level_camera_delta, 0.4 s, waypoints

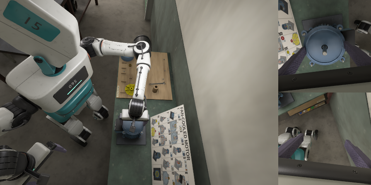R -285 661 7, 0 100 0, -52 0 -86, 128. L 45 841 236, 0 100 -1, -100 0 1, 119. Base. Camera 1019, 8 88 46, 100 -9 0

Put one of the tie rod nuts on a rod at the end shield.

R500500500 L500495500500500500509
